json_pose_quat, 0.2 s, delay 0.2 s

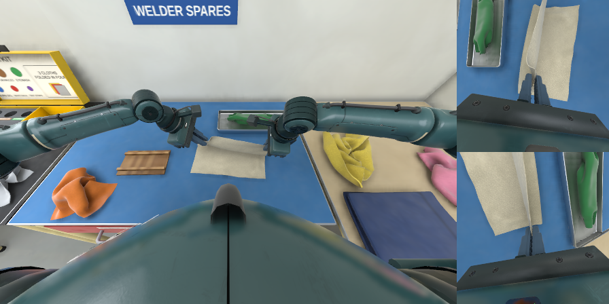R 441 -132 884, 37 8 -92, 93 -9 37, 2. L 464 87 889, 23 -50 -83, -93 15 -35, 8. Base. Head 0 52. Camera 105 0 1279, 62 0 -78, 0 -100 0
{"right": {"position": [0.441, -0.132, 0.884], "rotation": [0.098, 0.718, 0.669, 0.167], "gripper": 0.002}, "left": {"position": [0.464, 0.087, 0.889], "rotation": [0.065, 0.588, -0.756, 0.281], "gripper": 0.008}, "base": [0.000, 0.000, 0.000], "head": [0.000, 0.899]}

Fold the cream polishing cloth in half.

{"right": {"position": [0.412, -0.129, 0.862], "rotation": [0.166, 0.706, 0.657, 0.208], "gripper": 0.000}, "left": {"position": [0.436, 0.092, 0.868], "rotation": [0.008, 0.582, -0.745, 0.326], "gripper": 0.006}}
